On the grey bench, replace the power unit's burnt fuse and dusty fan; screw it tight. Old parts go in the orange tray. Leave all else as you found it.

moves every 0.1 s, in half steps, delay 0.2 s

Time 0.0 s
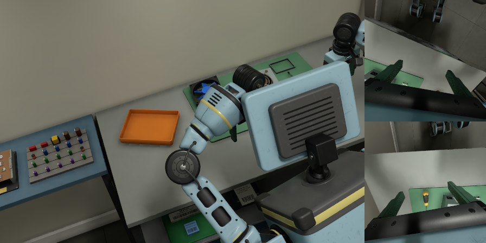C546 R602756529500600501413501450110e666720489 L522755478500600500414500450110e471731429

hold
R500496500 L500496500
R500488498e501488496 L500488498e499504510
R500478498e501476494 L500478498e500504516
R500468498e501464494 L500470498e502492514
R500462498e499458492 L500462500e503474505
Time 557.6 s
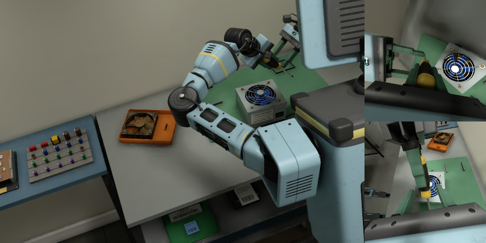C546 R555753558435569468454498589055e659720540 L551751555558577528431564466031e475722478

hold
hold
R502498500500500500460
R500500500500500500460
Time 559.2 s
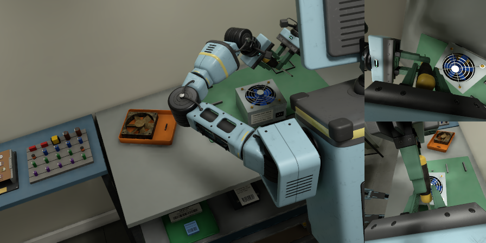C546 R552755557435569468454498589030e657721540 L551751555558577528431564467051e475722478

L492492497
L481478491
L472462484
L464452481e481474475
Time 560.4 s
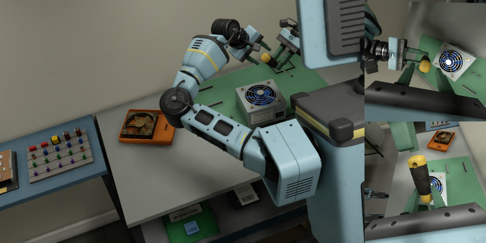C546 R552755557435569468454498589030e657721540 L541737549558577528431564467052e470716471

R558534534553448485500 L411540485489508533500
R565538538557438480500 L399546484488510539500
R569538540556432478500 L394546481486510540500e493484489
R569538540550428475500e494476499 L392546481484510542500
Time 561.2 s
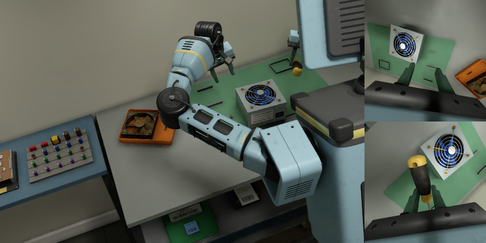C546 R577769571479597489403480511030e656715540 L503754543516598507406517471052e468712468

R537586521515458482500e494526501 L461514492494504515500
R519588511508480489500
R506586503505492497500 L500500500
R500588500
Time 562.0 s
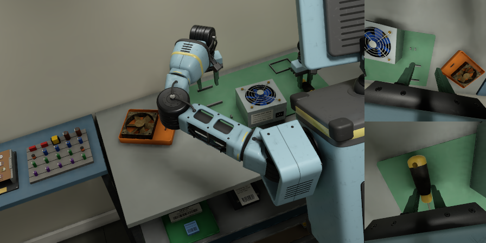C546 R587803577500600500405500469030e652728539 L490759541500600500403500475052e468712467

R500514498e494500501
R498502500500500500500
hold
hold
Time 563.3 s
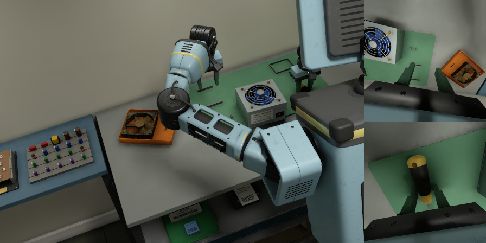C546 R587809577500600500405500469047e651731539 L490759540500600500403500475052e468712468

hold
hold
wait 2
R500476500 L527510508502504500490
R500452500 L558522516506508501500
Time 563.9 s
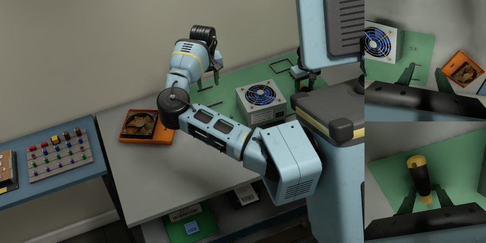C546 R587809577500600500405500469050e650731539 L490759540500600500403500475052e468712468

R500434500 L586530522508512501500
R502432500 L597534526510514501500
R500426500 L607538529512516500500e532512543
R500428500e504458501 L607540529512516500500e536510546
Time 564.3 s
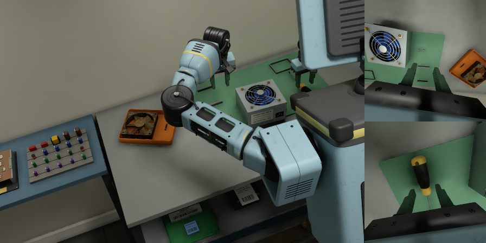C546 R587798577500600501405500469050e652727540 L504764544499600505402500481042e470714472

R498438498 L607538529512514502500
R500448500 L603534529512514502500
R500476500 L584532522508512501500
R500490502 L562522517506510501500
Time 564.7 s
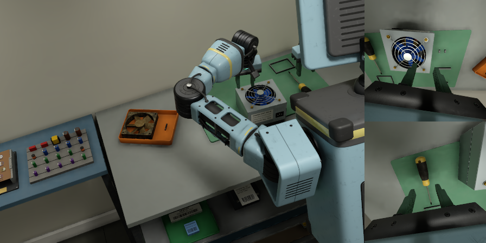C546 R587782577500600500405500469050e654718540 L530773551499599514400500494042e481718484

L533512509504506501500
hold
hold
hold
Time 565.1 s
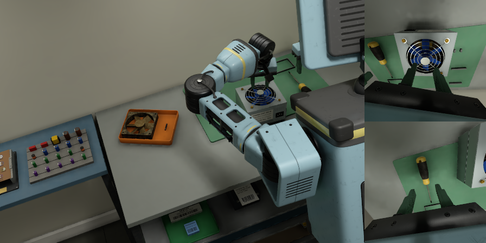C546 R587781577500600500405500469050e654717540 L539776554499599517400500499042e486719488

hold
hold
L500500500
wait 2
L502518500
L502536498
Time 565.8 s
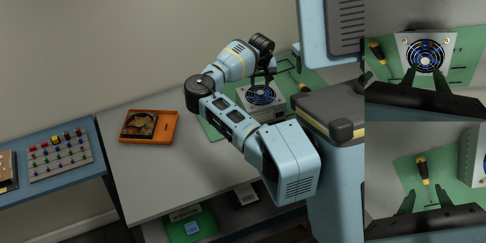C546 R587781577500600500405500469050e654717540 L538776554500598517400500499042e486719488

L502536498
L500524500
L500518500
L500518500
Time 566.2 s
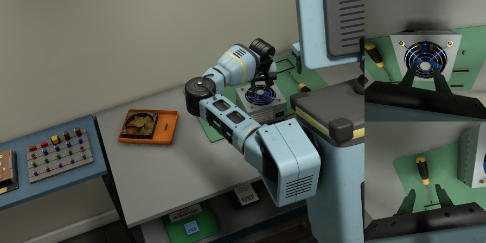C546 R587781577500600500405500469050e654717540 L539783553500599517400500499042e486723488

L500512500
hold
hold
hold
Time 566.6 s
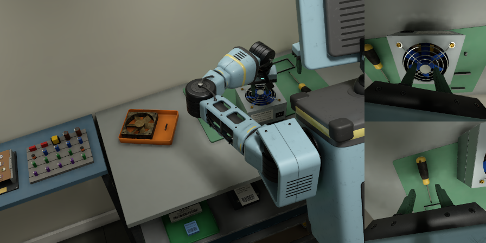C546 R587781577500600500405500469050e654717540 L539785553500598517400500499042e486724488

hold
L500502500
L500504500
hold
R500500500
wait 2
L500502500500500500460
L500500500500500500460
L500502500500500498461
hold
L500500500500500500500
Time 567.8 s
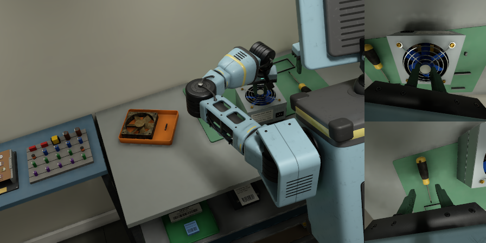C546 R587781577500600500405500469050e654717540 L539785553499598517400500499026e486724488

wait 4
L500490502
L499482506
L499478522
L498476542502502500500
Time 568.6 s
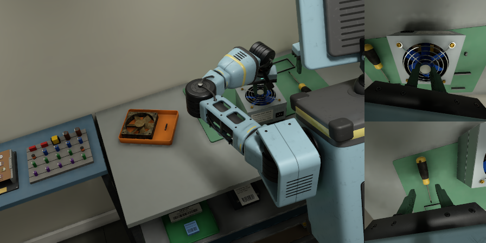C546 R587781577500600500405500469050e654717540 L539785553500599517400500499026e486724488

L500478559
L503478561
L503476561506502499500
L502478555
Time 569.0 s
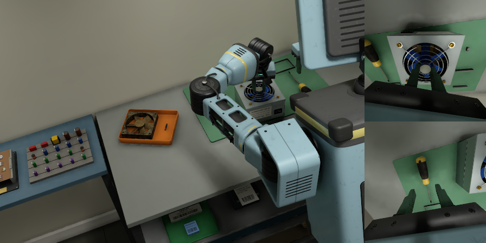C546 R587781577500600500405500469050e654717540 L538785561500599515400500500026e493724493

L502484541
L503490525
L501496510
L501502506
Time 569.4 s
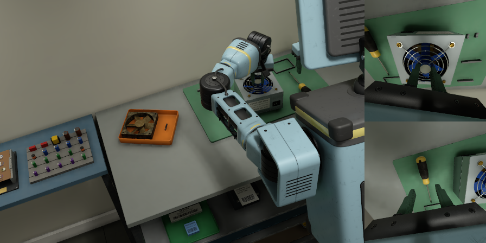C546 R587781577500600500405500469050e654717540 L538785570500599516400500501026e498725496

R500502500 L501504504
hold
hold
hold
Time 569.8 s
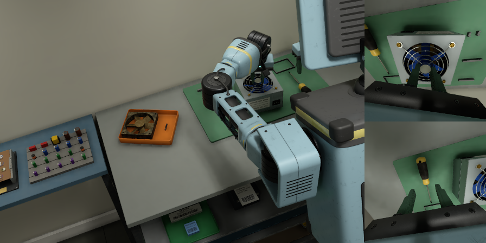C546 R587781577500600500405500469050e654717540 L538785571500599517400500501026e499725496

hold
L501502504502500500510
hold
L502502502500500500500
hold
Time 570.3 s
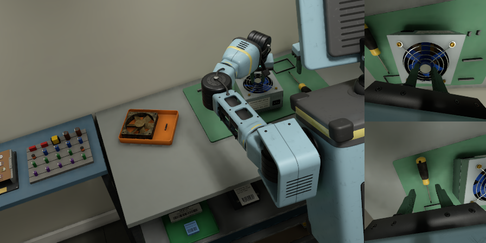C546 R587781577500600500405500469050e654717540 L539785572500598518400500501036e499725496

hold
hold
hold
hold
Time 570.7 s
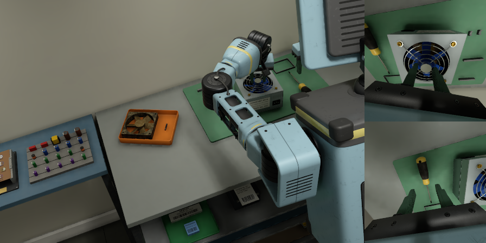C546 R587781577500600500405500469050e654717540 L539785571500598517400500501036e499725496

L500476500
L501452496
L505434479
L510434459
L514436445
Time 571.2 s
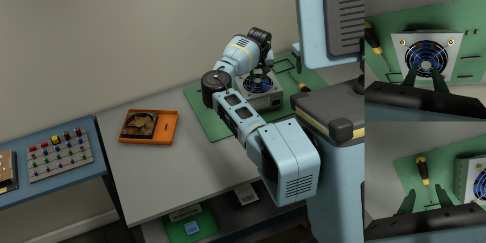C546 R587781577500600500405500469050e654717540 L539780571500598518400500501036e499722496

L517448438e467466477
L516460444e476470482
L512470457
L507484479
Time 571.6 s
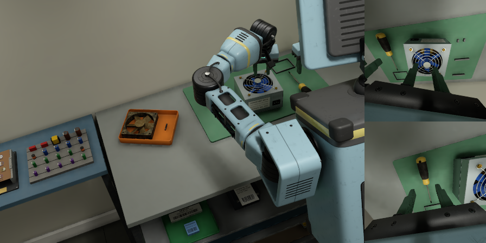C546 R587781577500600500405500469050e654717540 L542766560500598518400500501036e492715492

hold
L500500500
hold
hold
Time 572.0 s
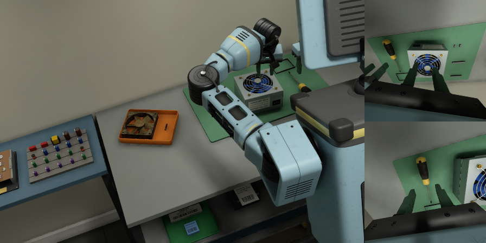C546 R587781577500600500405500469050e654717540 L543762555500598518400500501036e490712490

hold
hold
hold
hold
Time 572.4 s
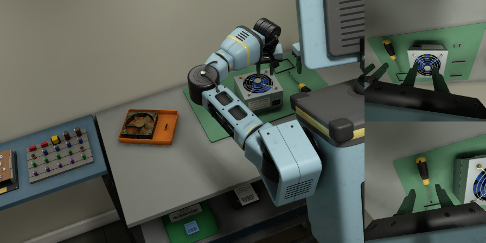C546 R587781577500600500405500469050e654717540 L543762555500598517400500501036e490712490

hold
hold
hold
hold
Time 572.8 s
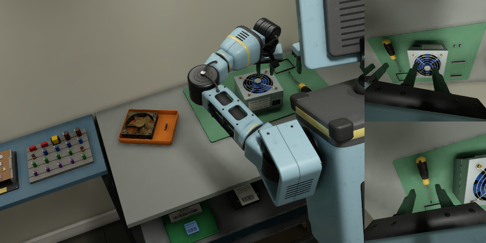C546 R587781577500600500405500469050e654717540 L543762555500598517400500501036e490712490

done
